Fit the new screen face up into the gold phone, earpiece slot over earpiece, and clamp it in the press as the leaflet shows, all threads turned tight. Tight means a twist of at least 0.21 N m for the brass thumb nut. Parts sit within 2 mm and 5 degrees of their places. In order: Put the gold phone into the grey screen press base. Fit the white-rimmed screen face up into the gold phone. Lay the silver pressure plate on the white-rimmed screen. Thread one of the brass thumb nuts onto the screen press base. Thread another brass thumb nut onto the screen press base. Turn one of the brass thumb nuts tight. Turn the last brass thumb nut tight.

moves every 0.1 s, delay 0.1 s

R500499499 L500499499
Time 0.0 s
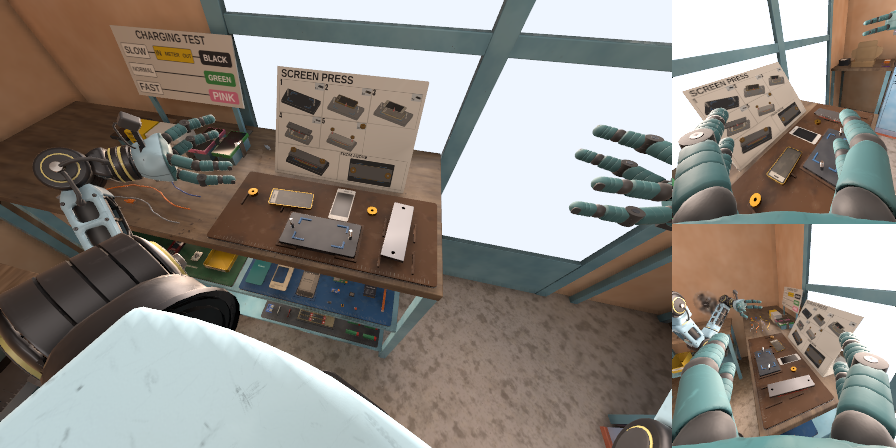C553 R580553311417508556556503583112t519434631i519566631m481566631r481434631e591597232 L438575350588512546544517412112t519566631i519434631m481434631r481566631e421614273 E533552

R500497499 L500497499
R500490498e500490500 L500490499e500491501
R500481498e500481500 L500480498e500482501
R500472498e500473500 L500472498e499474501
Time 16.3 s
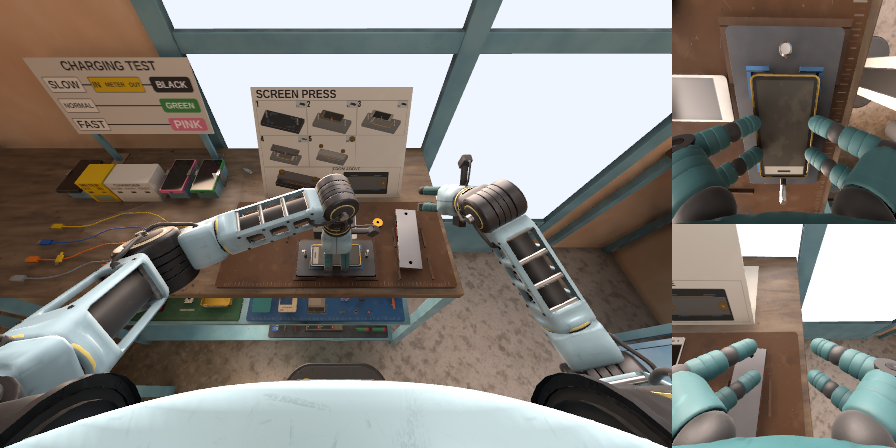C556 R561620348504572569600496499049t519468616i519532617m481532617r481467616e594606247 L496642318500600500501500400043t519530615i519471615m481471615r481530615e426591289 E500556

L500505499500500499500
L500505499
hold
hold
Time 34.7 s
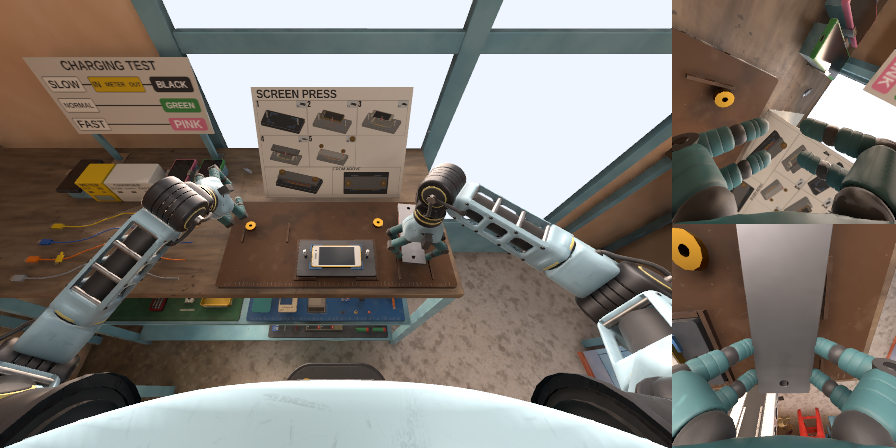C556 R544640320500600492600500492050t519467617i519533618m481533618r481467618e600588272 L430618347495572569451438561026t519521609i519479609m481479609r481521609e390599249 E500556

R489475499502490501500
R480476498502480501500
R473482498502468501500
R470490497502460501500
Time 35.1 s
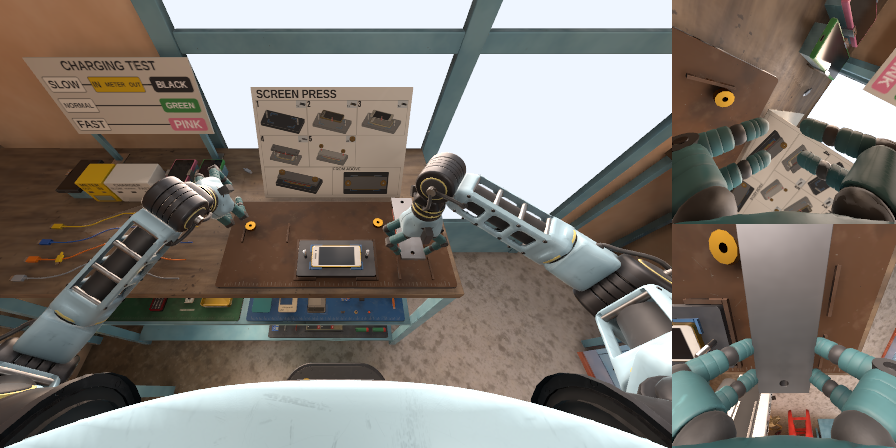C556 R540633320500600493600501506050t519467617i519533618m481533618r481467618e599586274 L430618347495572569451437561026t519521609i519479609m481479609r481521609e390599249 E500556

R470495498502456502500
R471498497502455502500
R472498497501454502500
R473499497501454501500
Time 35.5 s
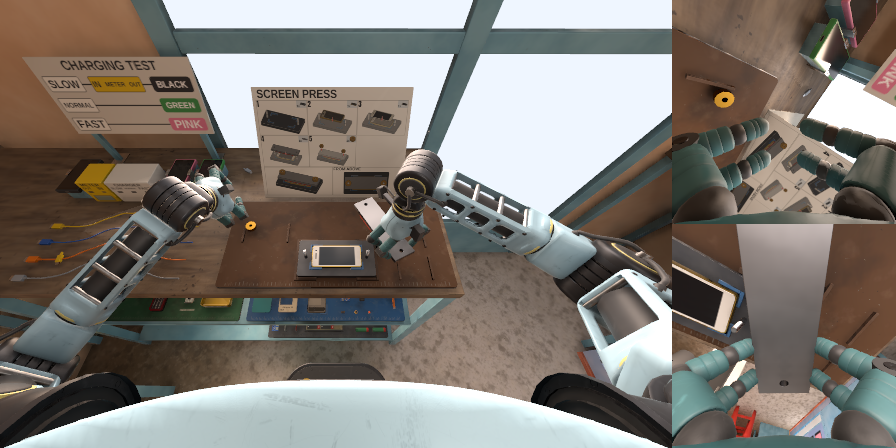C556 R530631319501600495584502554050t519467617i519533618m481533618r481467618e594586280 L430618347495572569451438561026t519521609i519479609m481479609r481521609e390599249 E500556

R473499498501454501500
R473498498502454501500e481499514
R471498497501454501500
R469498497501456501500
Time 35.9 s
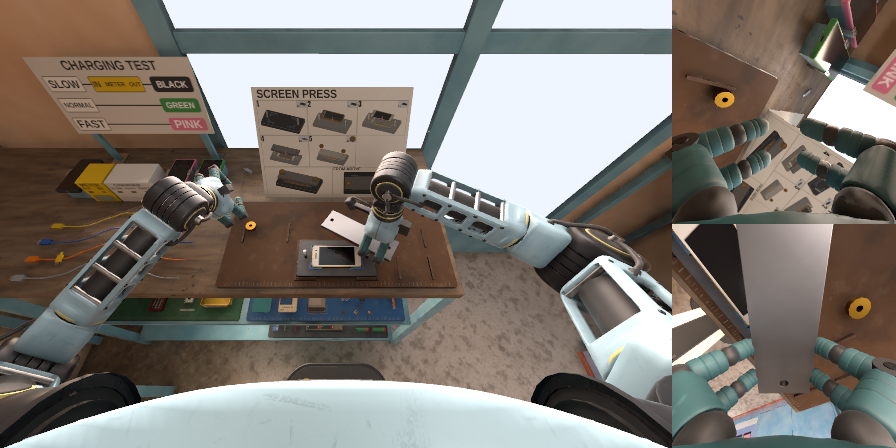C556 R521631319503600497545501589050t519467617i519533618m481533618r481467618e588584285 L430618347495572569451438561026t519521609i519479609m481479609r481521609e390599249 E500556

R471500497501462501500
R475503498501470501500
R483505498500481501500
R491506498500491501500
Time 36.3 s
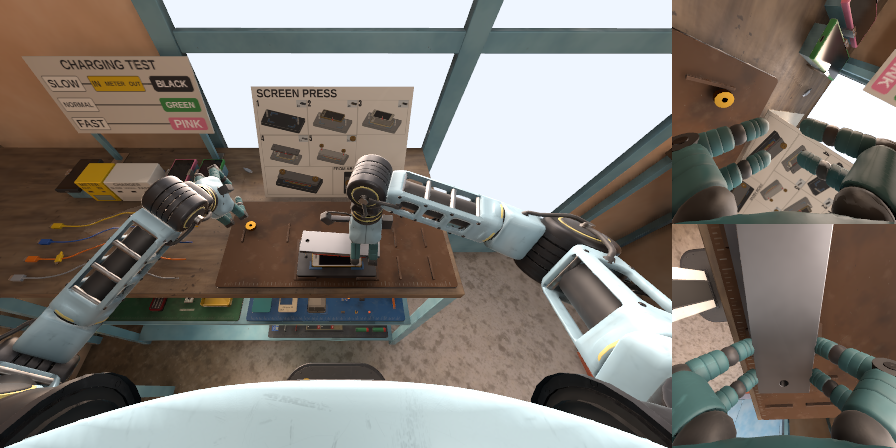C556 R512632318504600499503501600050t519467617i519533618m481533618r481467618e581584290 L430618347495572569451438561026t519521609i519479609m481479609r481521609e390599249 E500556

R497506498
R499504499
R500502499
hold
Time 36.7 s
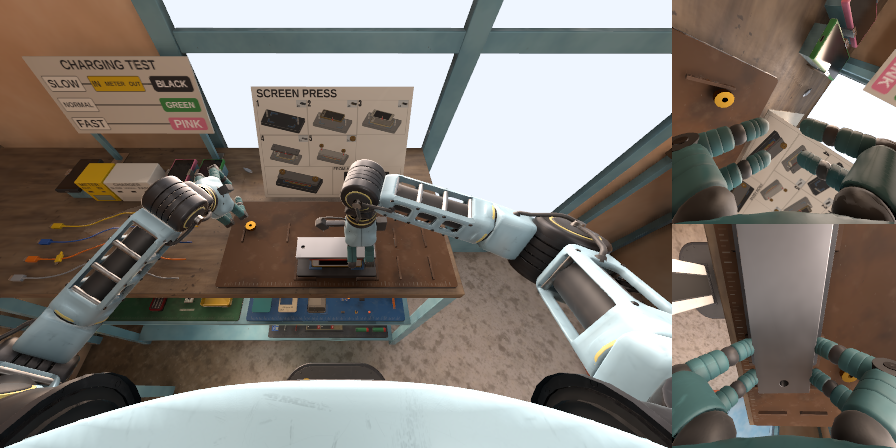C556 R510634318504600499498501600050t519467617i519533618m481533618r481467618e579584290 L430618347495572569451438561026t519521609i519479609m481479609r481521609e390599249 E500556

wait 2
R501498499500500501500
hold
R501499499
R502501499
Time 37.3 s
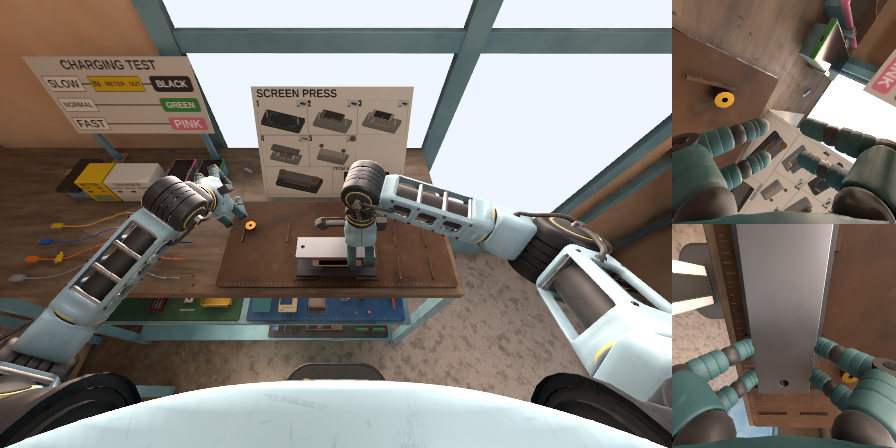C556 R510634318503600499499501600050t519467617i519533618m481533618r481467618e579584290 L430618347495572569451438561026t519521609i519479609m481479609r481521609e390599249 E500556

R502503498501500501500
R502504498
R501504498
R501505499
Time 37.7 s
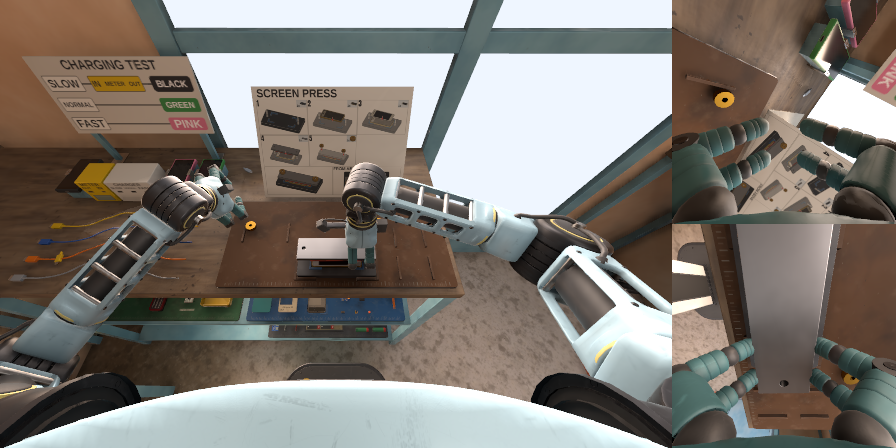C556 R510635318503600499499501600050t519467617i519533618m481533618r481467618e579585290 L430618347495572569451438561026t519521609i519479609m481479609r481521609e390599249 E500556

R501505499500500501500
R501506499
R501506499
R501506499
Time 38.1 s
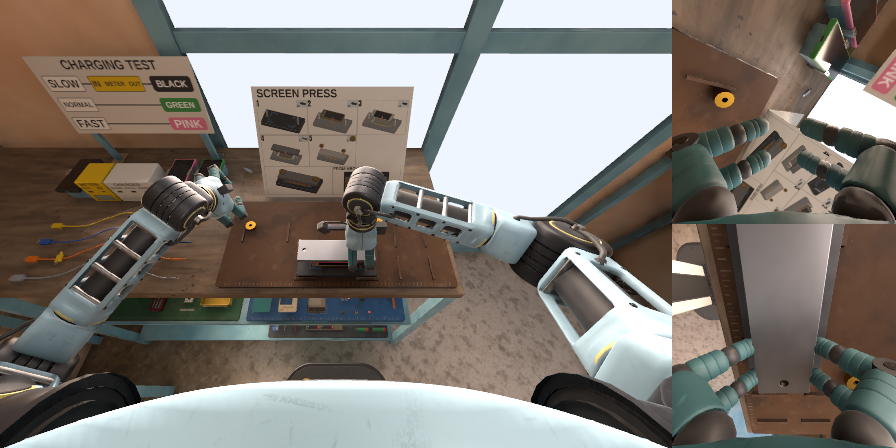C556 R510638318503600499499501600050t519467617i519533618m481533618r481467618e579585289 L430618347495572569451438561026t519521609i519479609m481479609r481521609e390599249 E500556

R501506499
R500505499
R500505499
R500505499
